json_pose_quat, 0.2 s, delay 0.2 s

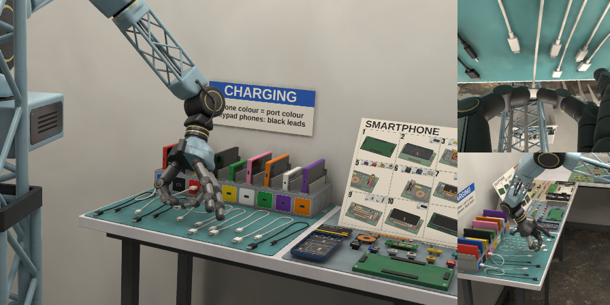R 538 -271 53, -52 11 -84, -33 -94 9, 8, tips 0 -17 158, 30 99 174, 0 14 160, -30 99 174. Camera -938 -542 495, 97 10 -20, 12 -99 5
{"arm": {"position": [0.538, -0.271, 0.053], "rotation": [0.006, -0.945, 0.173, 0.278], "gripper": 0.008, "thumb": [0.000, -0.017, 0.158], "index": [0.030, 0.099, 0.174], "middle": [0.000, 0.014, 0.160], "ring": [-0.030, 0.099, 0.174]}}

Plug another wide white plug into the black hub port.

{"arm": {"position": [0.571, -0.258, 0.081], "rotation": [0.054, -0.973, -0.035, 0.220], "gripper": 0.000, "thumb": [0.000, -0.002, 0.148], "index": [0.030, 0.095, 0.176], "middle": [0.000, -0.010, 0.145], "ring": [-0.030, 0.095, 0.176]}}
